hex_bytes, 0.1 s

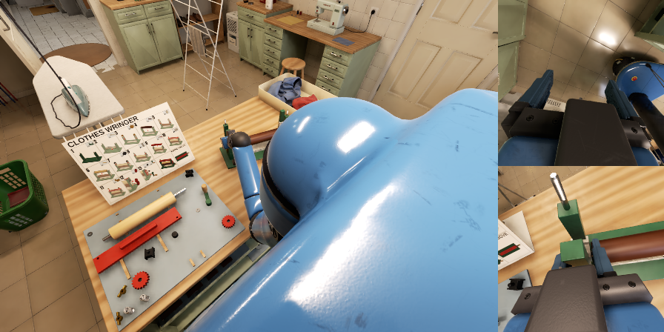R -97 680 712, -29 64 71, 93 2 37, 39. L -622 784 -458, 0 100 0, 57 0 82, 94. Base. Head -55 51. Camera 1627, 0 77 63, 100 0 0

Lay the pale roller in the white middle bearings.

80780A73F80080080062E800800800800800800000800800800800800
